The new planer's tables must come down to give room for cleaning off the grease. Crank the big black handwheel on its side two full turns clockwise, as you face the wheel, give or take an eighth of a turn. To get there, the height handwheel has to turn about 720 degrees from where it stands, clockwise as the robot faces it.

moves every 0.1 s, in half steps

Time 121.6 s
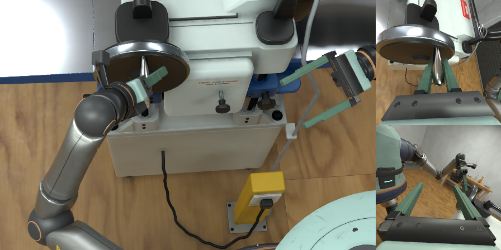C569 R559752354413508451452466581080e640791335 L497764376542562567579439507024e446785305

L592572508
L575594506
L547612505
L519620502
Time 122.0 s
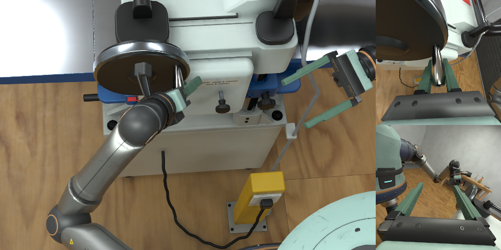C569 R560752354413507451452466581080e640791335 L514779378542562566579439506024e452794305

L481616498
L451608496
L418582493e468526395
L394558492
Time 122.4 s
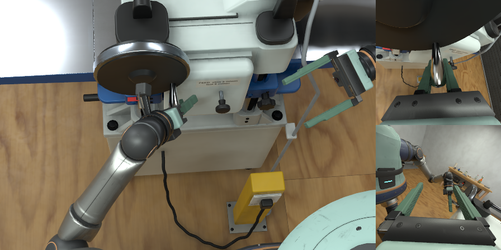C569 R560752354413507451452466581080e640791335 L509801377542563565580441507023e450803290

L384528493501498493500
L381500492
L388468493
L395444494
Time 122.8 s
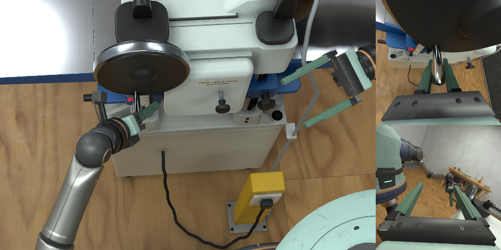C569 R560752354413507451452466581080e640791335 L487803375542563565579439507024e441798276

L412420496
L434404498
L460388501
L487382505e483448545
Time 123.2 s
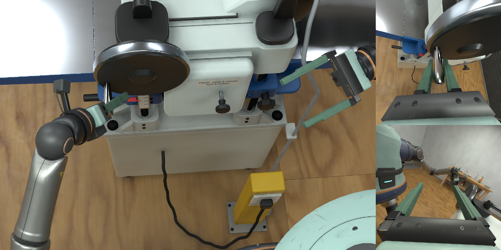C569 R559752354413508451452466581080e640791335 L473786374542563565579439508024e435788276

L522386507e494456557
L550398510
L581422512
L600446514
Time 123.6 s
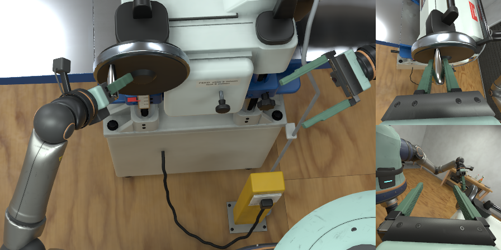C569 R559752354413508451451466581080e640791335 L480766374542562566579439507024e435779289

L610478513
L615506513
L610536513
L603564512
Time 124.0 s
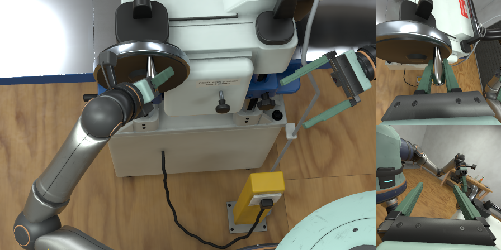C569 R559752354413508451452466581080e640791334 L500765376542561567579439507024e441779301

L582588509
L557606506
L527620504
L496622500
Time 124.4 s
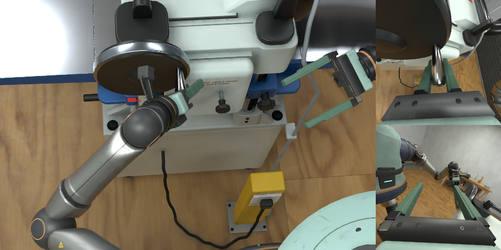C569 R560752354413507451452466581080e640791334 L515782378542562566579439506024e445789301

L461614498
L430598496
L402572494
L391544494
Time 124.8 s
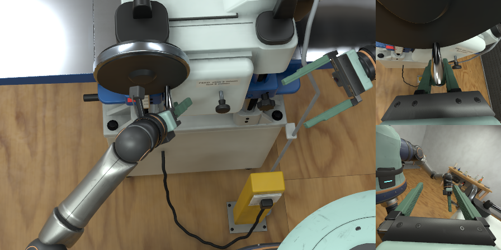C569 R560752354413507451452466581080e640791335 L506803377542563565580440507023e440793285

L393512494
L402494494
L426484496
L445482499501498497531e485474476
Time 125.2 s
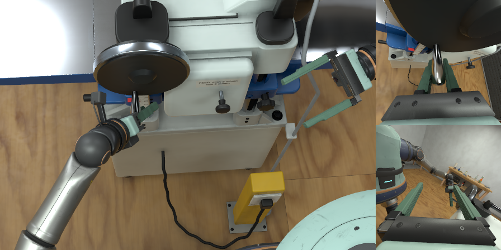C569 R560752354413507451452466581080e640791335 L488803375542562566579439507024e433784273

L466486500e493488486
L481492498
L493498499
hold
